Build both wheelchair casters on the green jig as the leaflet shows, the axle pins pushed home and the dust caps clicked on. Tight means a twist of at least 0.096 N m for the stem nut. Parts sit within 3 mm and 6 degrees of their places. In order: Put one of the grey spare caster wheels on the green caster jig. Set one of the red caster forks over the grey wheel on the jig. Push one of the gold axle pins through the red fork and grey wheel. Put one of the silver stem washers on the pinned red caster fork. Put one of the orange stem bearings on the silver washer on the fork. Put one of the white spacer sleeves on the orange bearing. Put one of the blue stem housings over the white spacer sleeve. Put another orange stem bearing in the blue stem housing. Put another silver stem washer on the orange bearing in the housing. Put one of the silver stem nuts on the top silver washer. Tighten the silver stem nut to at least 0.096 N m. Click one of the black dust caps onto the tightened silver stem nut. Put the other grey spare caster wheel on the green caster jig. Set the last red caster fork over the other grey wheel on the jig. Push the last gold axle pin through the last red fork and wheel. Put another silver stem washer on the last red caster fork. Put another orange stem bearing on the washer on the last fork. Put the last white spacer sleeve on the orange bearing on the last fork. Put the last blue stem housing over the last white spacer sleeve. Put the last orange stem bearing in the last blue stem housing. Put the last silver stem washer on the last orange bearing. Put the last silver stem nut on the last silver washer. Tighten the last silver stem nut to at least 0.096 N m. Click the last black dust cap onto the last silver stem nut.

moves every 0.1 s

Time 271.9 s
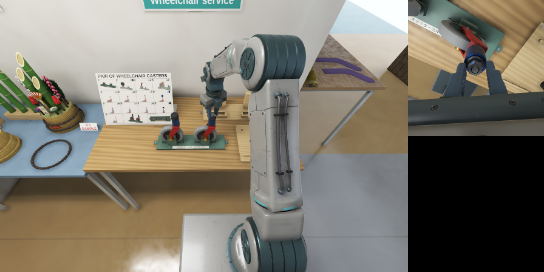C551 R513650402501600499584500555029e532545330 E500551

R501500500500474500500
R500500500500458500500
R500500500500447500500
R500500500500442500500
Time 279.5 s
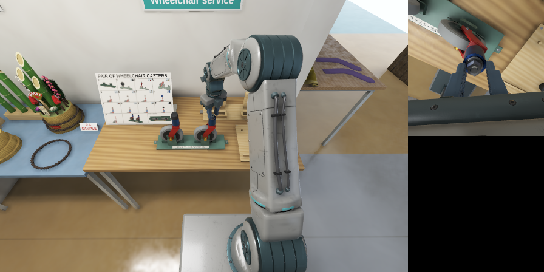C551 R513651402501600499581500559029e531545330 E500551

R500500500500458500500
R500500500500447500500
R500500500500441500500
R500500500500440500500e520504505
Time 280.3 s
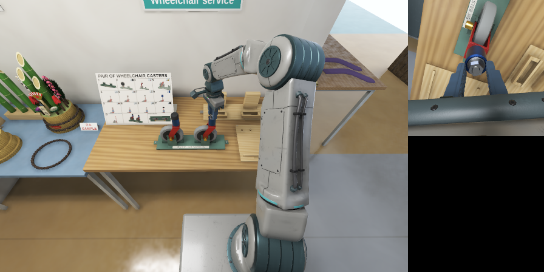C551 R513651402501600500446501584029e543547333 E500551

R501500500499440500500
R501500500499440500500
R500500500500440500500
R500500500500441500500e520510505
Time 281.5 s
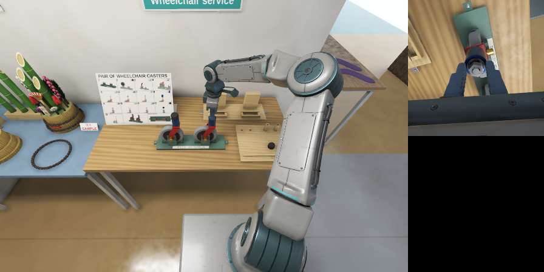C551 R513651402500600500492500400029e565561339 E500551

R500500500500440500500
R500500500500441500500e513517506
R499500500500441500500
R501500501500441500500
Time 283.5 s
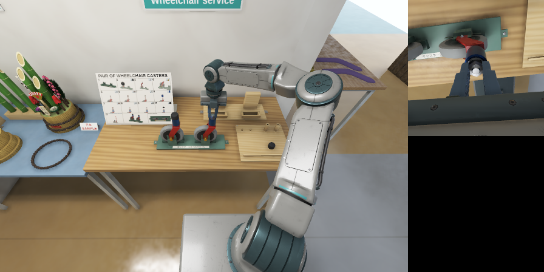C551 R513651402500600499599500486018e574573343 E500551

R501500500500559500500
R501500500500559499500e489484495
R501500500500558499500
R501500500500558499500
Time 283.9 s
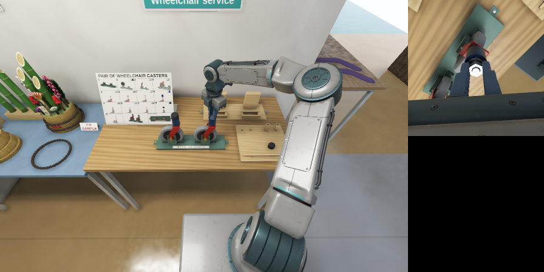C551 R513651402500600499558499418018e570567341 E500551

R501500500500558499500e487483494
R501500500500559499500
R500500500500558499500
R500500500500558499500e484485494
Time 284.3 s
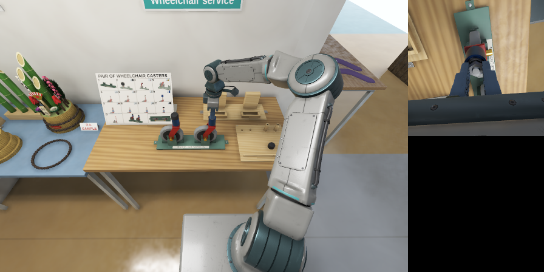C551 R512651402500600499481499402018e564560339 E500551

R500500500500558499500
R500500500500558500500
R500500500500558499500e483487495
R500500500500558499500
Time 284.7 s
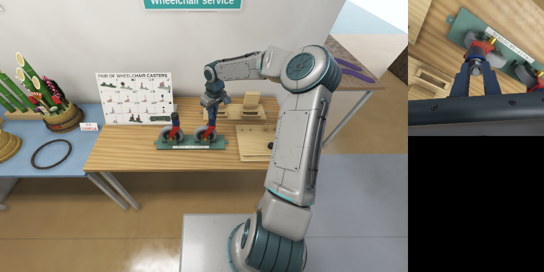C551 R512651402500600499416500446018e558555337 E500551

R501500501500559499500
R501500500500559499500e482490494
R501500500501558499500
R501500500501558499500
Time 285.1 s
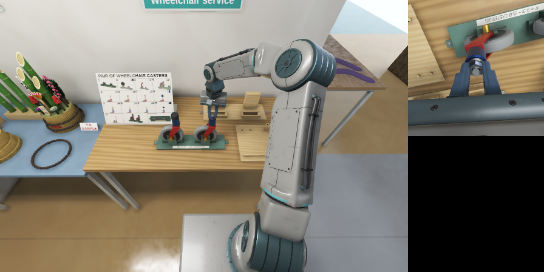C551 R512651402500600499403500525018e551550335 E500551

R501500500500558499500
R501500500500558500500e484494496
R501500501500558500500
R502500500500558499500
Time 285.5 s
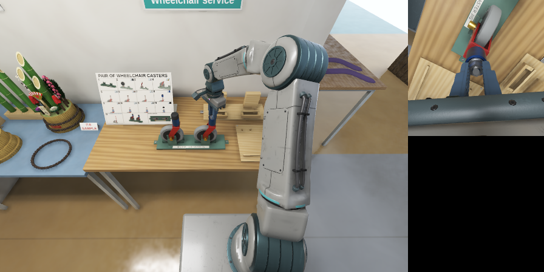C551 R512651402500600499451501587018e544547333 E500551

R502500500500558499500
R502500500500557499500e484495496
R502500500500551499500
R502500500500543499500
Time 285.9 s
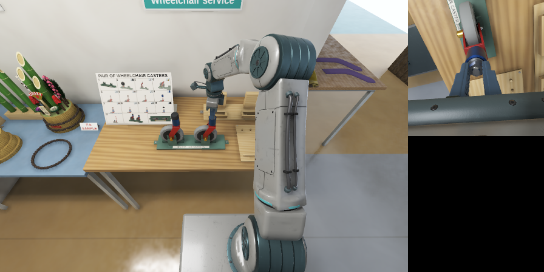C551 R513651402500600499526501597018e537546331 E500551

R502500500500537499500
R502500500500533499500
R502500500500529499500
R502500500500526499500
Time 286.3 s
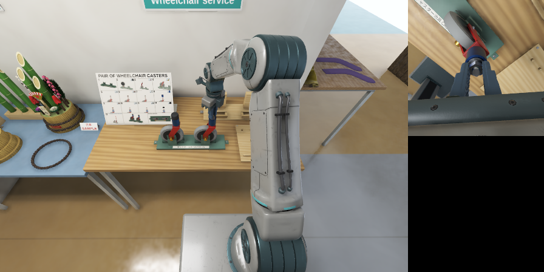C551 R513651402500600499567501574018e532545331 E500551

R502500500500523499500
R502500500500519499500e497499499
R502500500500511499500
hold
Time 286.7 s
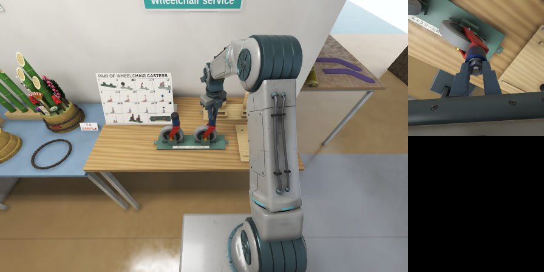C551 R513651402500600499583500556018e531545330 E500551

hold
R502500500500502500516
hold
hold
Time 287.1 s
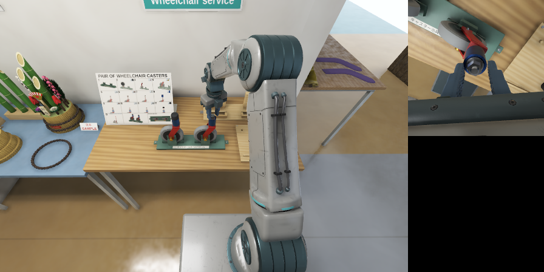C551 R513651402500600499584500554034e531545330 E500551

R498500499
hold
hold
hold
hold
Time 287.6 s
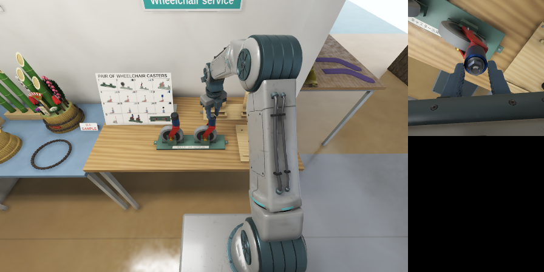C551 R513651402500600499584500554034e531545330 E500551

hold
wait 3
R500492500
R502483500500499500500
R511476499
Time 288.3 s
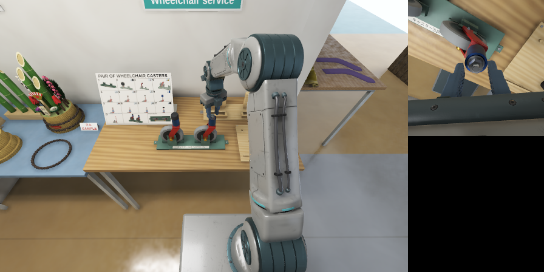C551 R513648402500600499584500554034e531544329 E500551

R524477497500498500500
R545492495500498500500
R561510494500497500519
R569524493500496500500
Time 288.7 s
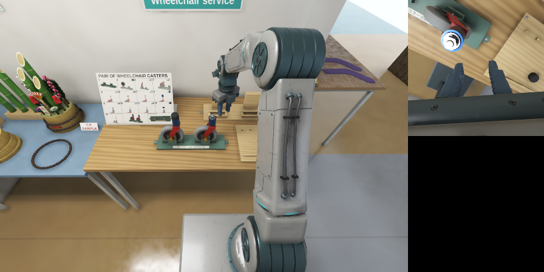C551 R529645400500600499583500556052e538540326 E500551

R568528493500495500500e533506504
R566531492500496500500e535509507
R565534492500496500500e534512509
R562538493500496500500e533516511
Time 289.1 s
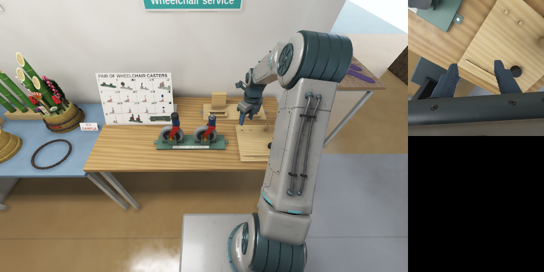C551 R555657396500600499579501562053e551544328 E500551

R560540494500496500500e533521512
R558543494500497500500e534524513
R557544494500497499500e535527513
R553544494500497499500
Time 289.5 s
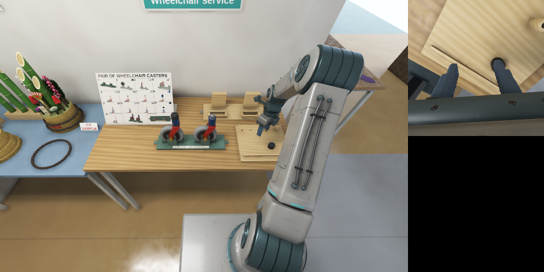C551 R579674393500600499576501565053e565553333 E500551

R547541495501497500500
R535531496501498500500
R522520497
R510508499
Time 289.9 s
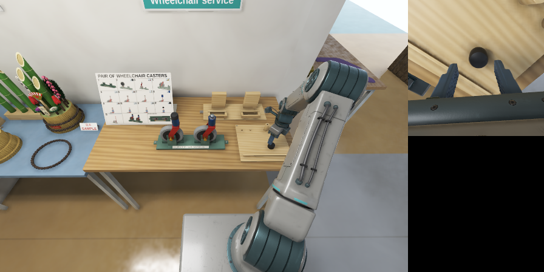C551 R594687391500600499574501568053e575563336 E500551

hold
hold
R499500500
hold
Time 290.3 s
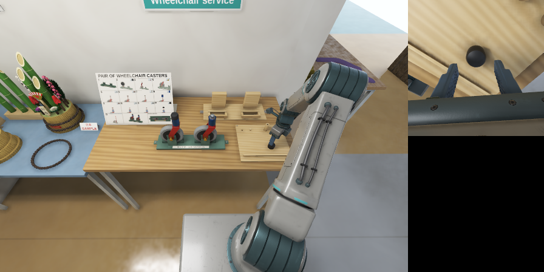C551 R595688391500600500574500568053e576563336 E500551

R500503500
R500509500
R500516500
R500523501
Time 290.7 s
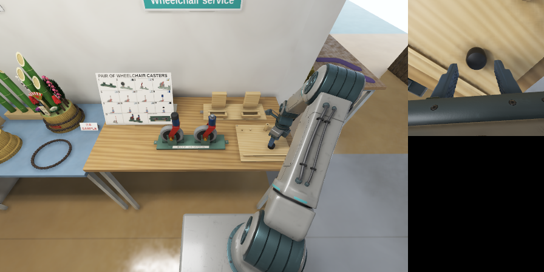C551 R595691391500600499574500568053e576565338 E500551

R501524500
R500518500
R500510499
hold
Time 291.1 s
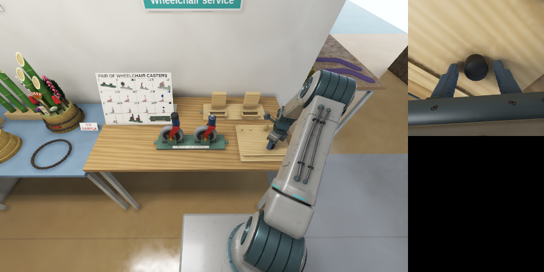C551 R595698392500600499574500568053e577570340 E500551

hold
hold
R500500500500499500460
R499500500500499500460
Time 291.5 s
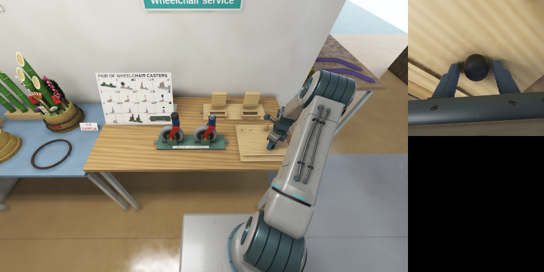C551 R595699391500600499573500568036e577570340 E500551

R500500500500500500464
hold
R500500500
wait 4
R500492500
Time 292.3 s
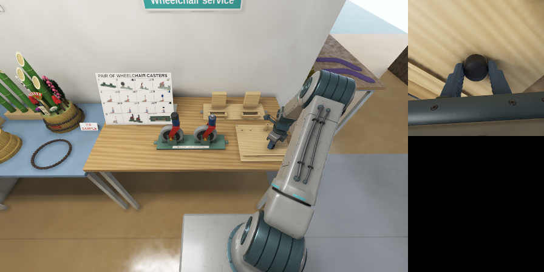C551 R595699391500600499573500568035e577570341 E500551

R497482501
R487467502
R474458503e483470488
R457455505500499500500e474467488
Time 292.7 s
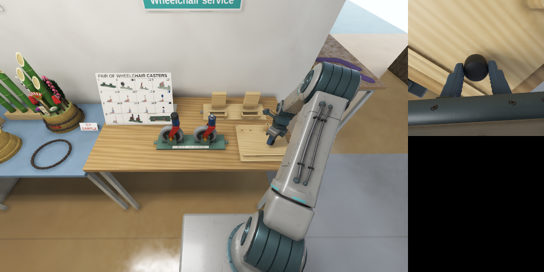C551 R590687392500600500573500568035e572562337 E500551

R446458506e467469490
R439459506499499500500e463472490
R438459507499499500500
R439459506
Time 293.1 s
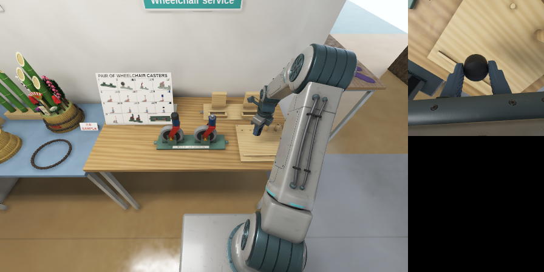C551 R567670395501600499572500569035e559550333 E500551

R439460507500499501500
R440460506
R440459506500498500500
R439459507e474487489
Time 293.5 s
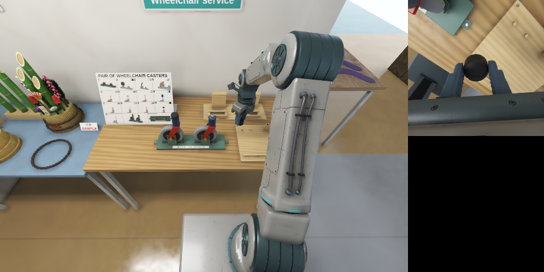C551 R543654398500600500571500570035e545543327 E500551

R439460507
R443462507500499500500
R448465506
R460474504
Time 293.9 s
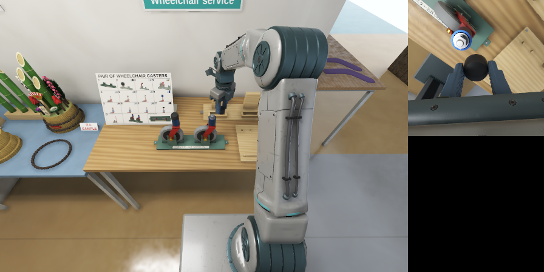C551 R519639401501600500570500571035e535540325 E500551

R474484503
R489492501
hold
hold
